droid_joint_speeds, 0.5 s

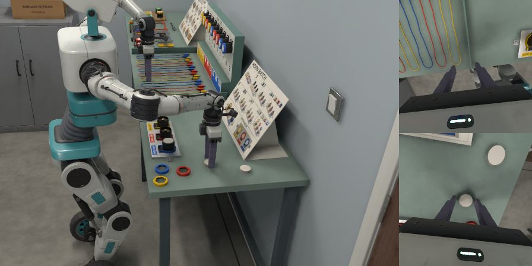R joints 107 71 -118 100 93 -78 34, 434 -418 22, 0 0 -100, -13 -99 0, 58. L joints 137 47 -126 130 -65 73 -118, 330 194 131, 0 0 -100, -13 -99 0, 60. Torso joints 343. Base. Camera -80 -1683 937, 30 81 -50, 95 -32 5

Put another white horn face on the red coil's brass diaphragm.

[0.01, 0.00, 0.01, 0.00, 0.00, -0.02, 0.00, 0.76, 0.00, 0.00, 0.00, 0.00, 0.00, 0.00, 0.00, 0.53, 0.000, 0.000, 0.000, 0.000]
